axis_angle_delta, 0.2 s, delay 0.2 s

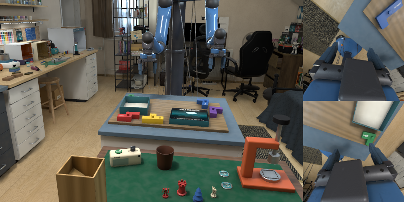R 433 -503 222, 0 0 -100, 0 -100 0, 94. L 531 -17 250, 0 0 -100, 0 -100 0, 94. Base. Camera 1968 -1126 592, -87 37 -33, 39 92 2

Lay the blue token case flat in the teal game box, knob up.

right position: 0.1 0.1 0.0; rotation: -0.68 0.73 -0.01 0.1
left position: 0.1 0.1 -0.1; rotation: -0.78 0.62 0.00 0.1
base: 4.3 -2.8 11.1
